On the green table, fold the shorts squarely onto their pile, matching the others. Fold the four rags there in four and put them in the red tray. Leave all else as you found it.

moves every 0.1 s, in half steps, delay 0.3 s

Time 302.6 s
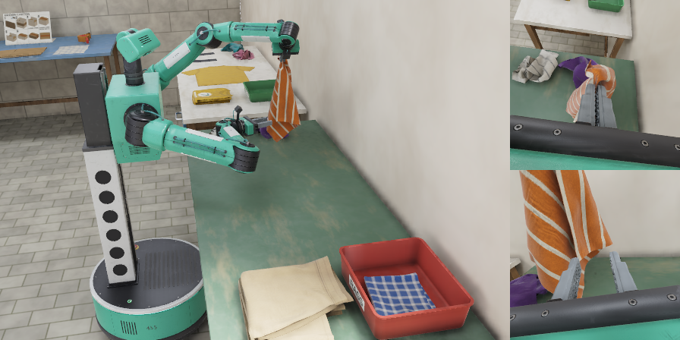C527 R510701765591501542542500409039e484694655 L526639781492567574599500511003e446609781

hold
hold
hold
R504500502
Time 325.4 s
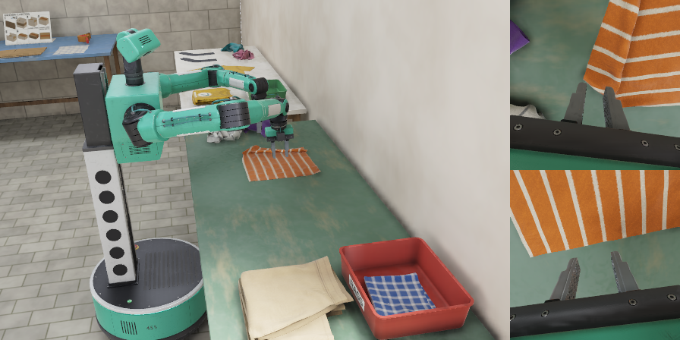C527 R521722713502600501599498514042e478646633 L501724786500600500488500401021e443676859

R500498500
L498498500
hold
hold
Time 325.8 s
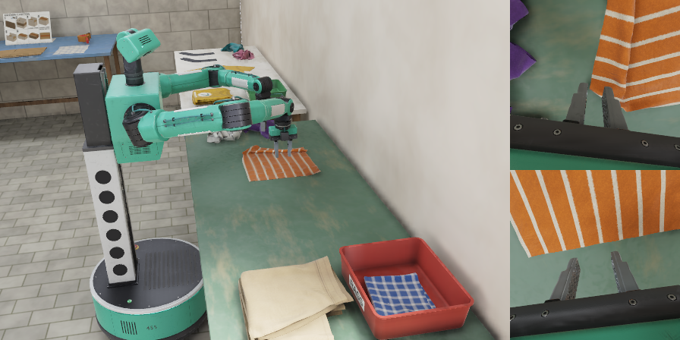C527 R523722714500600500599500515042e478647634 L504724787500600500479500402021e443676858

L500498500500504500500
R500498500 L502498498500510500503
R500498502 L502500496500518500500
R500500502e503496510 L504500496500526500500
R500502502 L506502497500532500500
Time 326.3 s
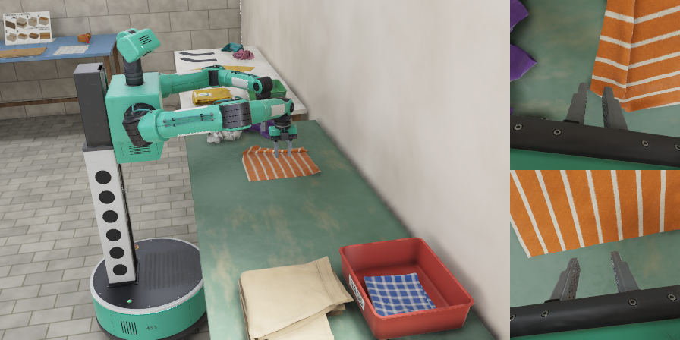C527 R523722714500600500599500515042e478647634 L505724787500600500476500403024e443676858

R500502502 L507502495500536500504
R500504502 L507504495500536500500e509494489
R500506500 L509504495500538498503
R500508500 L509504495500538498500
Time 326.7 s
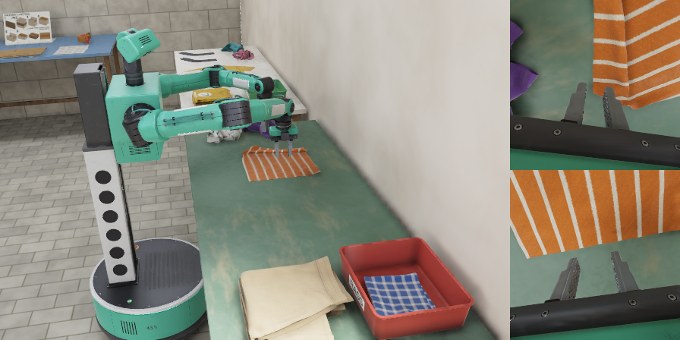C527 R523723714500600500599500515042e479646635 L506724786499600500456499410028e445676856

R500510502 L507508495500538500500
R502510502 L507508495500536500500
R502512500 L509510495500536500505
R500512500 L507510495500538500500
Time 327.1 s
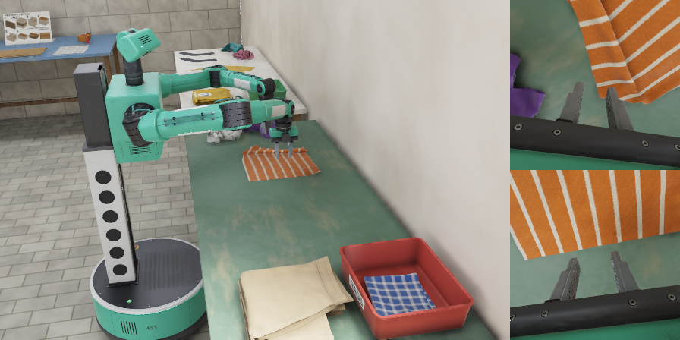C527 R524725714500600500599500515042e479647635 L508726785500600500433500426031e446676855

R500514500 L507512495500538500500
R500516500 L509512495500538500500
R498516500 L509514495500538500505
R498516500 L507514495500538500500
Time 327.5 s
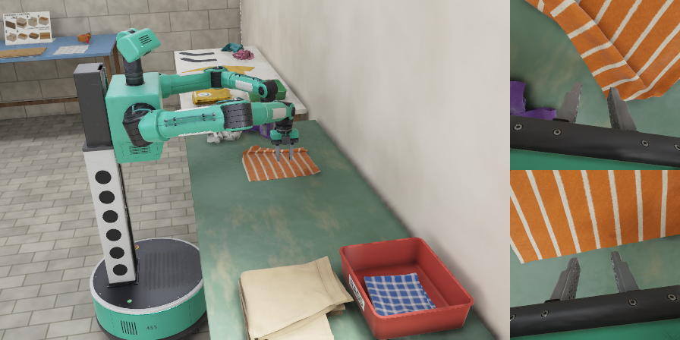C527 R524728715500600500599500515042e480648636 L510728784500600500415500447036e447677853

R498516500 L506514497500536500500
R500518500 L506516497500538498500e507500491
R500520500 L507518495500538498504
R498522500 L509518493500538498500
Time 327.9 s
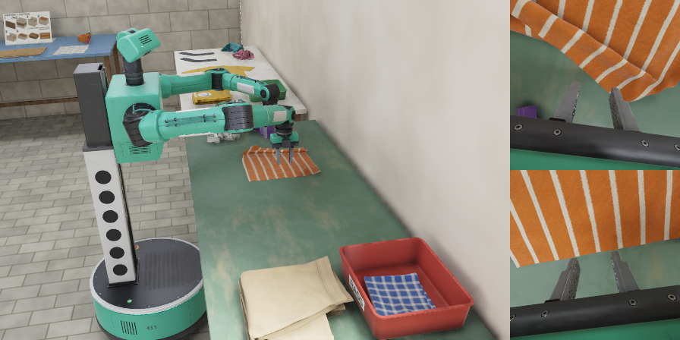C527 R524732715500600500599500515042e480650636 L512732783499600500404499472041e448679851

R498522500 L509522493500536500500
R498528500 L509530495500536498500
R496534500 L509538495500536496500
R496536500 L506540497500534496500
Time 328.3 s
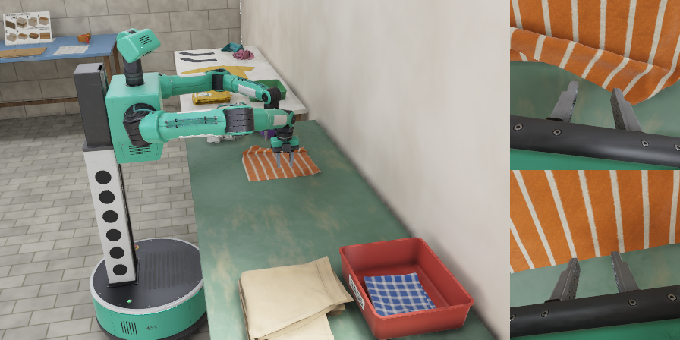C527 R525736715500600500599500514042e481653637 L514736782500600500400500499045e449679850

R498532500 L502538496498528498500
R498526502 L500530500500516498500
R498518502 L498522500
L498510502500498500500
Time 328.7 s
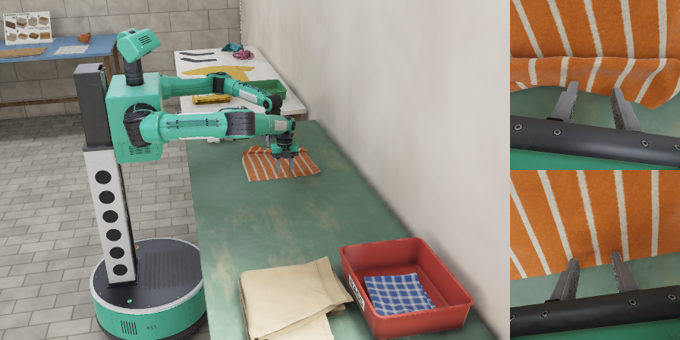C527 R524744714500600500599500514042e482657638 L516744781502600499403502523045e450683849

L497504506500494500500
L495502511500490502500
L494504517500486502500
L491504523500484502500
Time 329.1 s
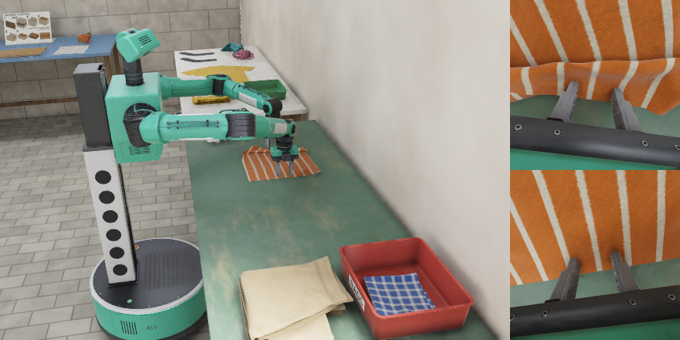C527 R524746715500600501599500514042e482658638 L516747781503600500403503524045e449685849

L491504525500482502500
L491504525502480502500
L489504525502480502500e490496513
L489504525500482500500
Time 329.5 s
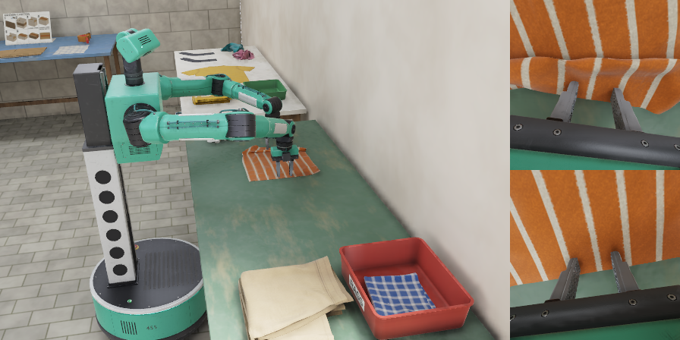C527 R524746715500600501599500514042e482658638 L515747785501600499401501514045e448685851

L489504527500482500500
L487504525500482500500
L487504523500482500500
L487504523500482500500
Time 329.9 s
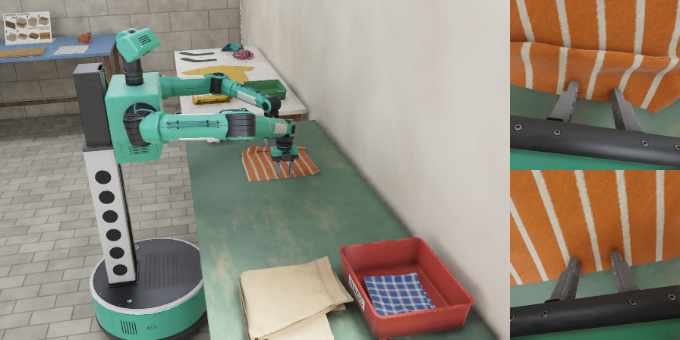C527 R524746715500600501599500514042e482658638 L513747790500600500400500501045e445685854

L490504519502486500500
L490504515502490500500
L493504511500492500500
hold
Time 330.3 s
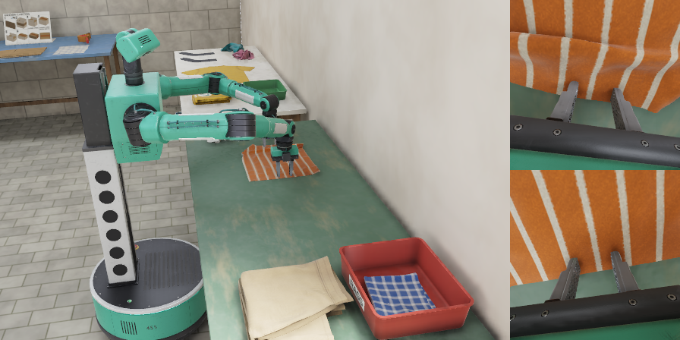C527 R524746715500600500599500514042e482658638 L511747794500600500401500489045e442685858

hold
hold
hold
R498504498498500500494 L498504502500498500491
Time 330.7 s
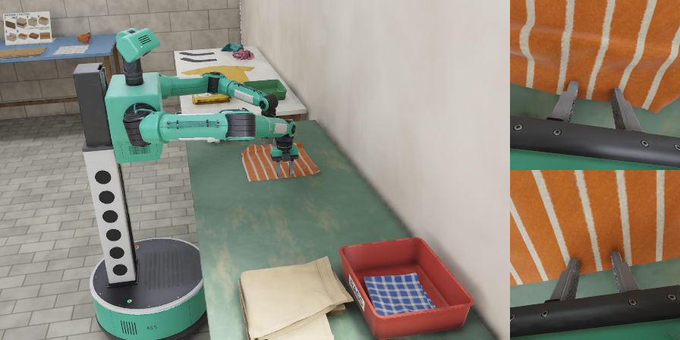C527 R524746715500600500599500514042e482658638 L511747795500600500401500486045e442685859

R498504498498500500490 L498504504500498500490
L497504506500500500490
R500504498500500500490 L498504504502500500490
R500504498500500500490 L498504504
R498504498500500500495 L498504504500500500493
R498504496 L497504506
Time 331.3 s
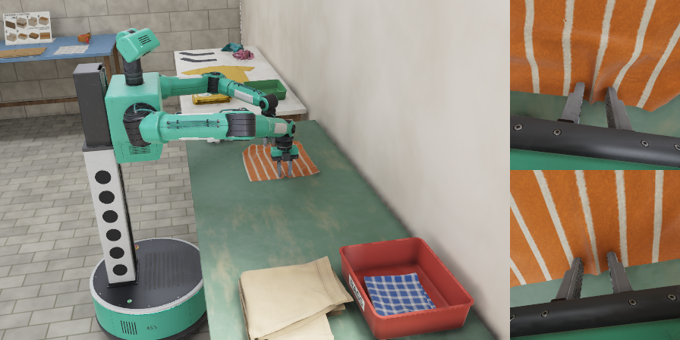C527 R524746715500600500599500514023e482658638 L511747796500600500401500486025e441685859

R498504496500500498493 L498504504500500500493
L498504504
R498504496500500500496 L498504504500498500496
L497504506
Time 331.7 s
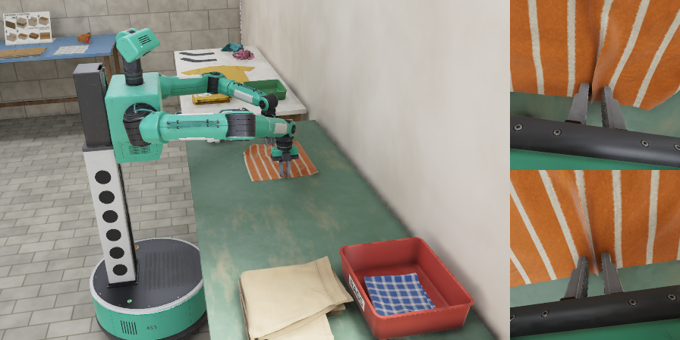C527 R525746714500600500599500514011e482658638 L510747796500600500401500486011e441685859

R498504496500500500495 L497504506500500500495
hold
L496504504
hold
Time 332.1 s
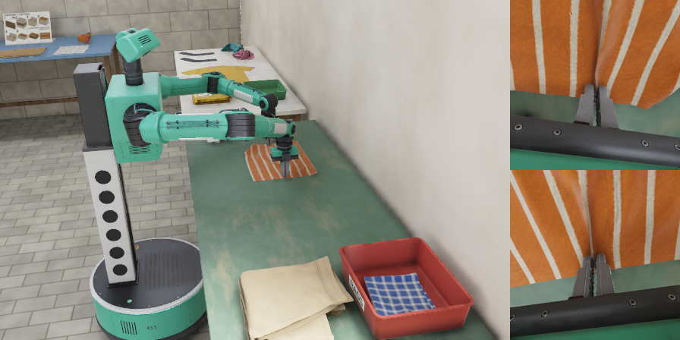C527 R525746714501600500599499514002e482658638 L510747797501600500401501486002e441685860

L498504504
hold
hold
hold
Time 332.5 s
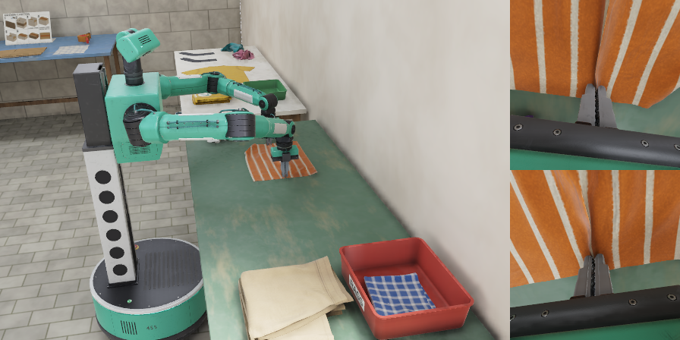C527 R525746714501600500599499515002e482658637 L510747797501600500401501486002e440685860

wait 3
R498494496 L498494502
R498484496 L498482500
R498466496500500498500 L498464498500498498500
R498448496500500496500e493470493 L498448496500498496500
R498434496500500496500 L498436496502500496500
R498428496500502496500 L503430494502500496500e506462499
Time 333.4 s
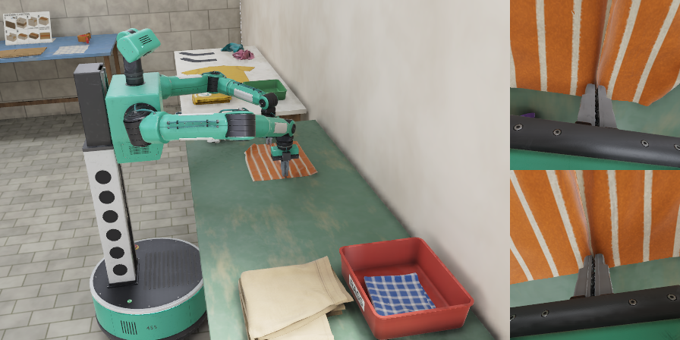C527 R525743713501600500599499515002e481656636 L510744797501600500401501486002e440684860

R500424496501500494500 L507424493501500492500
R505422495501500490500 L507420493501500490500
R511420495501500490500e487460490 L509418495501500490500
R513422495501500490500 L515422496501500490500
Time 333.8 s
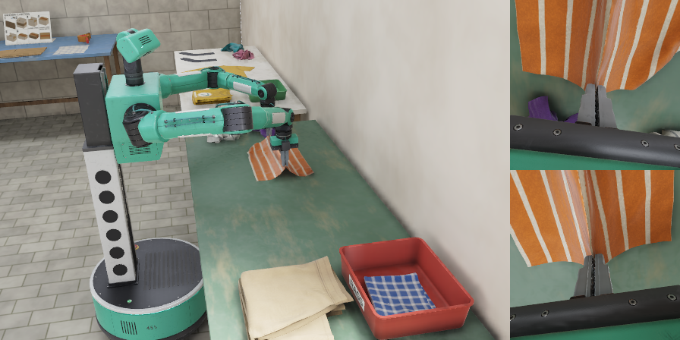C527 R525727712505600501599495515002e479649633 L512728796506600501401506486002e441676861

R519430496501500490500 L521432496501500490500
R521444496501500488500 L523446497501500490500
R532454498501500488500 L532452498501500488500
R540460499501500488500 L542460499503500488500
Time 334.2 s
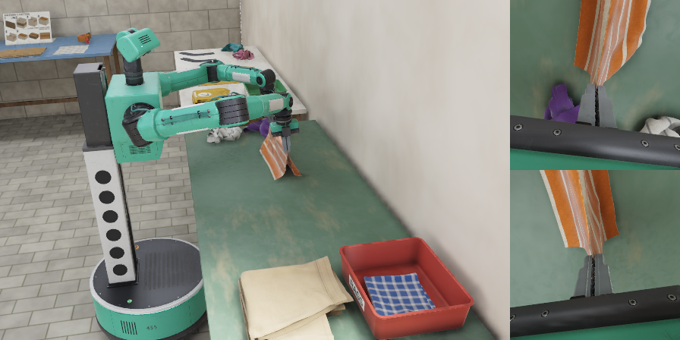C527 R528713712512599502598488514002e476641631 L514714795512599502402512486002e442669860

R554464500501500488500 L556466500504500486500
R564470501502500486500 L566470502502500486500
R566478502501500488500 L568476504501500488500
R562484503501500490500 L562484505501500490500
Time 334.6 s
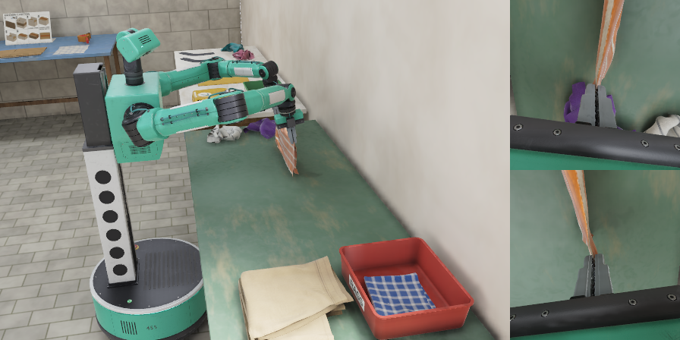C527 R536704711520598503597480514002e475639632 L524706795519598503403520486002e445665856

R548490504501500492500e511502527 L546490503501500492500
R532494502501500494500 L532494502501500494500
R514496500 L516496502
hold
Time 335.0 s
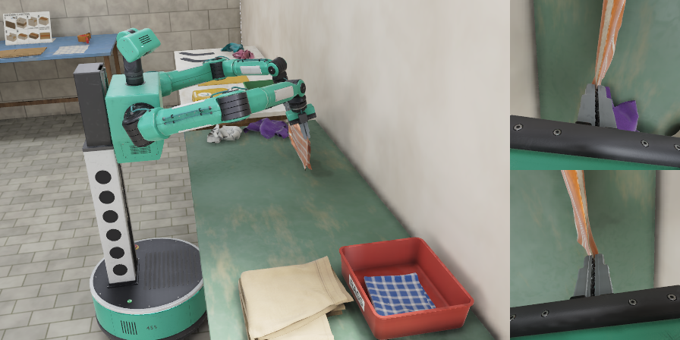C527 R550701712526597504596474514002e477639637 L537703796526597504404526486002e449664851

R498498500500500498500 L498498500500500498500
hold
hold
hold
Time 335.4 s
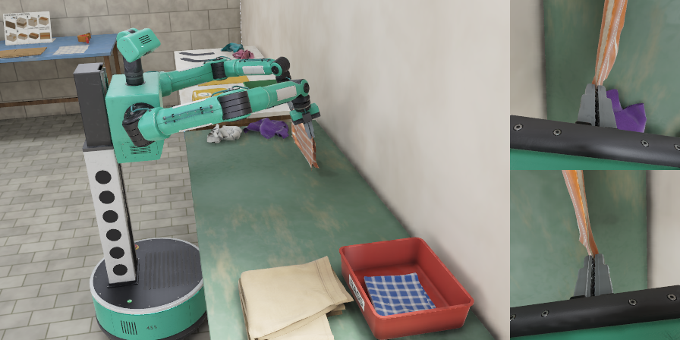C527 R552701712528596504595472514002e478639638 L539702796527596504405528486002e450664849

hold
hold
hold
hold
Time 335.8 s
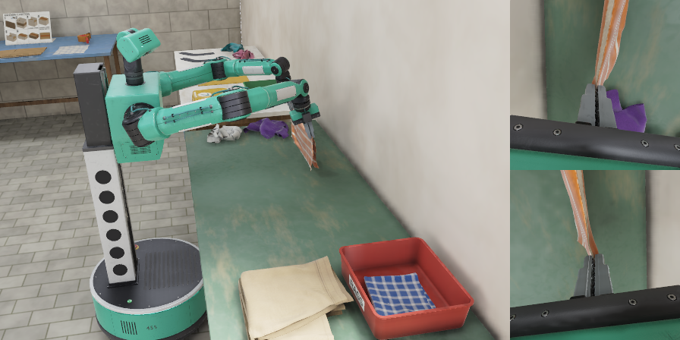C527 R552701712528596504595472514002e478639638 L539702796527596504405528486002e450664850

hold
hold
hold
hold
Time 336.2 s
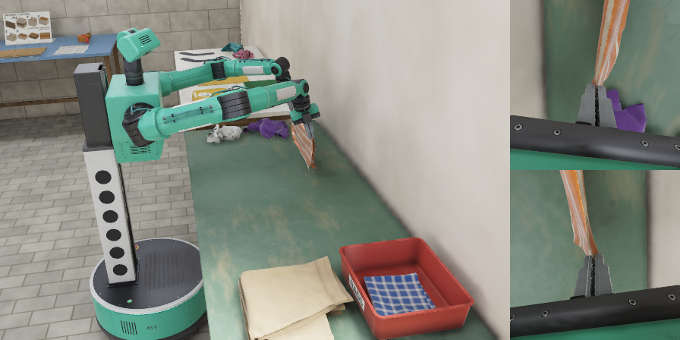C527 R552701712528596504595472514002e478639638 L539702796527596504405528486002e450664850

hold
hold
hold
hold
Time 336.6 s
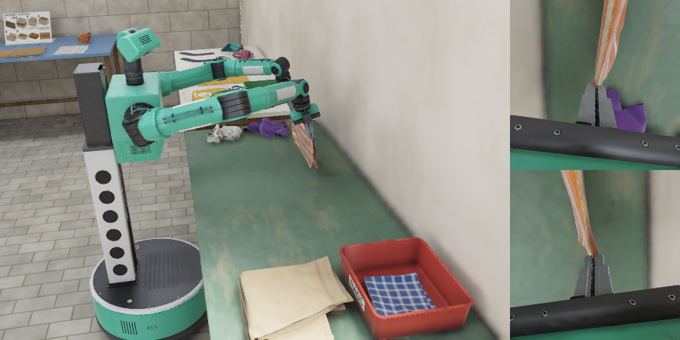C527 R552701712528596504595472514002e478639638 L539702796527596504405528486002e450664850

hold
hold
hold
hold
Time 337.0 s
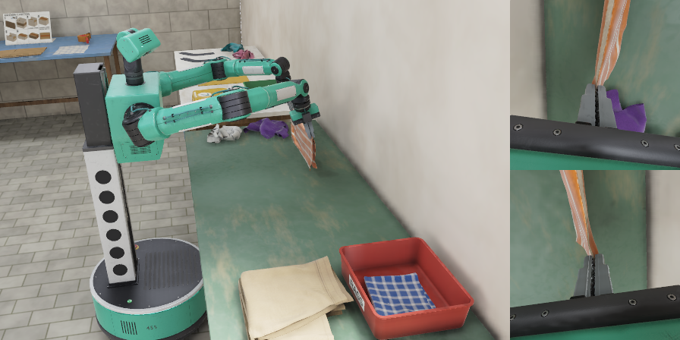C527 R552701712528596504595472514002e478639638 L539702796527596504405528486002e450664850

hold
hold
hold
hold
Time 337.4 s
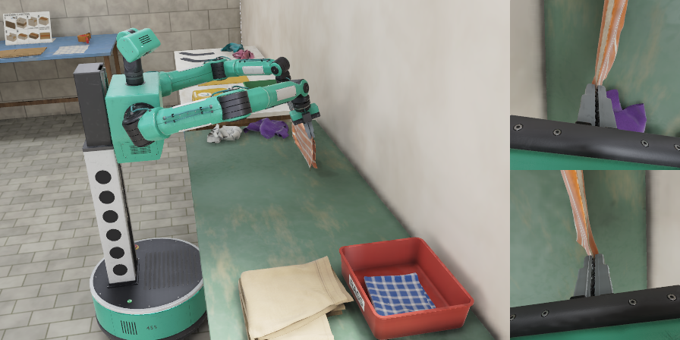C527 R552701712528596504595472514002e478639638 L539702796527596504405528486002e450664850

hold
hold
hold
hold
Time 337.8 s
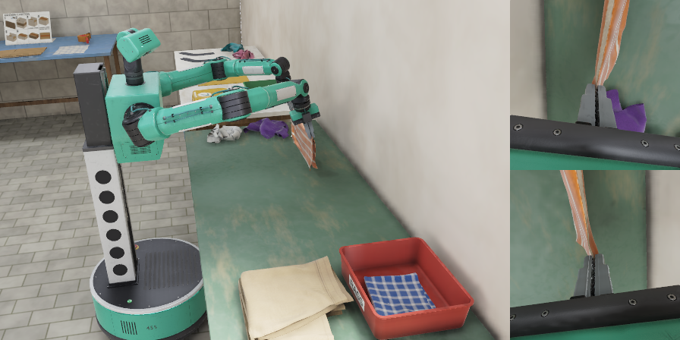C527 R552701712528596504595472514002e478639638 L539702796527596504405528486002e450664850

hold
R502506500500500498500 L502504498
R506514499 L506514499500500498500
R508526497500500496500 L508526497501500494500e507508493
R509532495501500492500 L509532495501500492500
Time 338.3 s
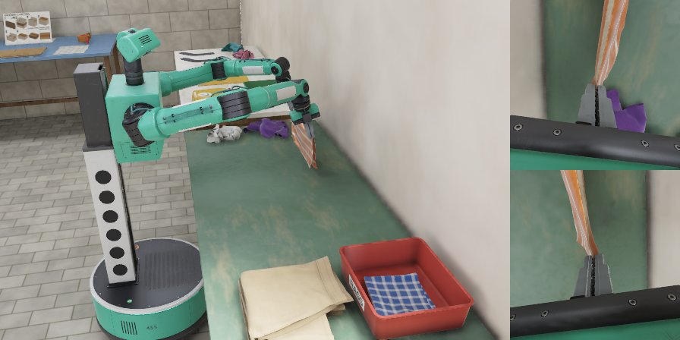C527 R552701712528596504595472514002e478639638 L539703796527596504405528486002e450664849

R507534493501500490500 L507534493501500492500
R501532492501500490500 L501534492501500490500
R489532489501500488500 L489534491501500488500
R475528487502500486500 L475528489502500486500
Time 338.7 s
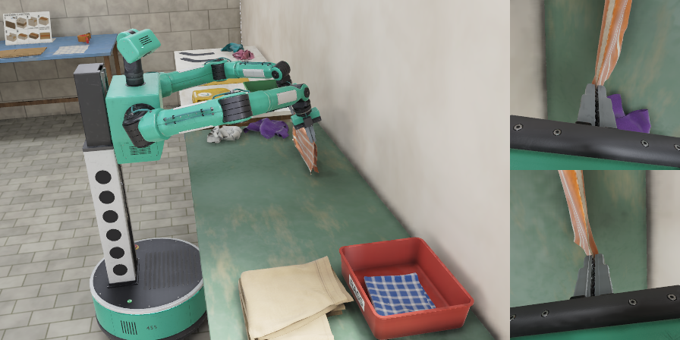C527 R554708711532595504594468514002e478643637 L542709795531595505406532486002e450667849

R463520488504500484500e488500466 L463520488502500484500
R453516487504500486500e486496466 L453518485502500484500
R451516486501498490500e486498468 L453516487501500488500
R455516487501500492500e487502474 L457516487501500492500
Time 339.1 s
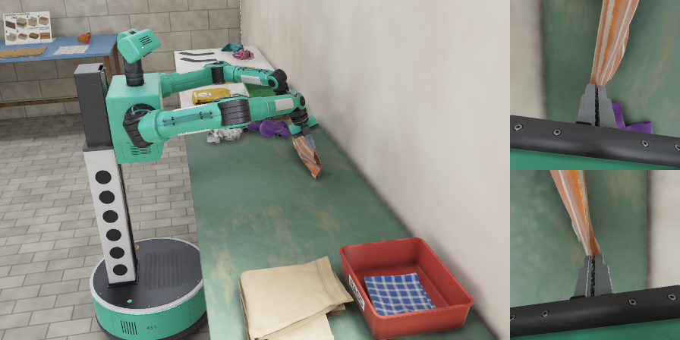C527 R552714709539592505591460513002e476644630 L539715793539592506409539487002e447671854

R457514487501500492500 L459514487501500494500
R457510489501500494500 L455512487501500494500
R453508487501500494500 L453508487501500494500
R453508487501500494500 L453508487503500494500
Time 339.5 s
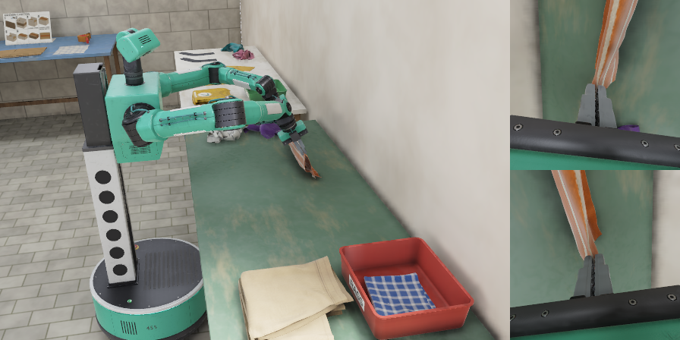C527 R542717706547588507587453512002e473643624 L530719790546588506413547487002e443673859

R457506487501500494500 L459506489503500494500
R465504490501500494500 L465504490501500494500
R473502493 L473502493
R480500496500500498500 L478500495500500498500
